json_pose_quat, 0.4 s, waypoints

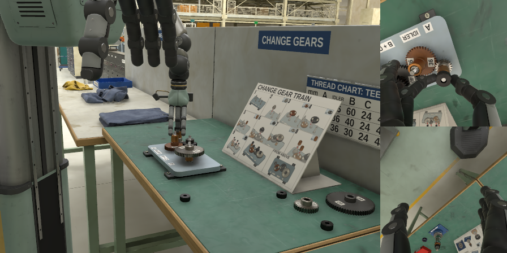R 376 -395 423, 0 0 -100, 0 100 0, 126, tips 0 -75 145, 23 74 147, 0 74 147, -23 74 147. L 134 520 102, 0 0 -100, -26 97 0, 21, tips 0 20 144, 23 -83 143, 0 -18 145, -23 -83 143. Base. Camera 553 -763 450, -27 93 -25, 96 28 2
{"right": {"position": [0.376, -0.395, 0.423], "rotation": [0.001, 0.000, -1.000, 0.000], "gripper": 0.126, "thumb": [0.000, -0.075, 0.145], "index": [0.023, 0.074, 0.147], "middle": [0.000, 0.074, 0.147], "ring": [-0.023, 0.074, 0.147]}, "left": {"position": [0.134, 0.520, 0.102], "rotation": [0.002, 0.131, -0.991, -0.001], "gripper": 0.021, "thumb": [0.000, 0.020, 0.144], "index": [0.023, -0.083, 0.143], "middle": [0.000, -0.018, 0.145], "ring": [-0.023, -0.083, 0.143]}, "base": [0.000, 0.000, 0.000]}

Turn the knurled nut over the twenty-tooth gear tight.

{"right": {"position": [0.375, -0.396, 0.423], "rotation": [0.001, 0.000, -1.000, -0.001]}, "left": {"position": [0.132, 0.519, 0.102], "rotation": [0.002, -0.311, -0.950, -0.001], "gripper": 0.007, "thumb": [0.000, -0.011, 0.128], "index": [0.023, -0.079, 0.144], "middle": [0.000, 0.025, 0.118], "ring": [-0.023, -0.077, 0.146]}, "base": [0.000, 0.000, -0.001]}
